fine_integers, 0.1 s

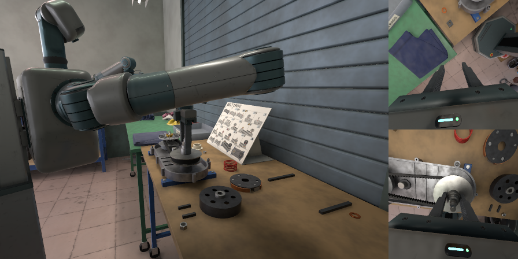R 430 -191 939, 0 0 -100, -39 -92 0, 42. L 487 380 1065, 0 0 -100, -80 -60 0, 56. Base. Camera -74 -775 1188, 67 71 -21, 73 -69 -1
43039,-19132,93853,30783,-6257,-56,4169,48655,38014,106494,-28064,14080,0,5582,0,0,0

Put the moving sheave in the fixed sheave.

43069,-19149,93811,30808,-6262,56,5169,48667,37994,106501,-28064,14079,3,5582,1,-4,-4
